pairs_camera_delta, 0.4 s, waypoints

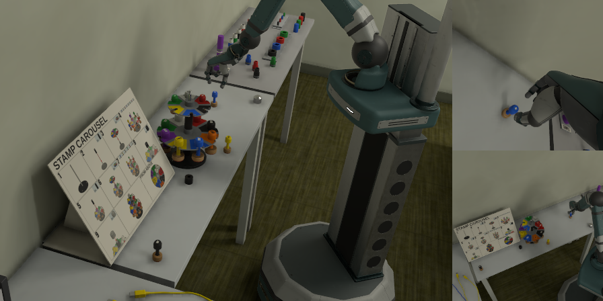R -39 -258 2129, -9 83 56, -86 -34 37, 25, tips 15 19 124, 15 75 125, 6 44 74. Base. Camera 1071, 9 -83 -55

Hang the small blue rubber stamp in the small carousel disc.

position x=+1 y=+6 z=+4 rotation rx=-0.2 ry=+0.1 rz=+0.2 grip=-7 thumb thumb_x=+0 thumb_y=+5 thumb_z=+0 index index_x=+0 index_y=-5 index_z=+0 middle middle_x=+0 middle_y=+0 middle_z=+0 | base forward=+0 left=+0 turn_left=+0.0
